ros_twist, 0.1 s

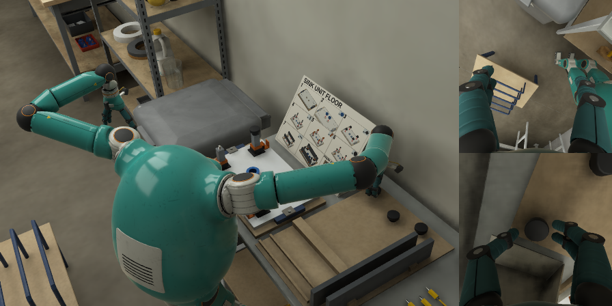R 515 -473 901, 0 -1 -100, -100 -3 0, 54, tips 0 -36 145, 12 34 146, -12 35 147. L 221 454 1075, 0 0 -100, 0 -100 0, 126, tips 0 75 145, 12 -74 147, -12 -74 147. Base. Camera -770 -807 2158, 61 46 -64, 54 -84 -9

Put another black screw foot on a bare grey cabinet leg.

right_twist: {linear: {x: -0.001, y: 0.006, z: -0.014}, angular: {x: 0.00, y: 0.00, z: 0.00}}
right_gripper: {position: 0.054}
right_thumb: {thumb_x: 0.000, thumb_y: 0.000, thumb_z: 0.000}
right_index: {index_x: 0.000, index_y: 0.000, index_z: 0.000}
right_middle: {middle_x: 0.000, middle_y: 0.000, middle_z: 0.000}
left_twist: {linear: {x: 0.000, y: 0.000, z: 0.000}, angular: {x: 0.00, y: 0.00, z: 0.00}}
left_gripper: {position: 0.126}
left_thumb: {thumb_x: 0.000, thumb_y: 0.000, thumb_z: 0.000}
left_index: {index_x: 0.000, index_y: 0.000, index_z: 0.000}
left_middle: {middle_x: 0.000, middle_y: 0.000, middle_z: 0.000}
cmd_vel: {linear: {x: 0.000, y: 0.000}, angular: {z: 0.00}}
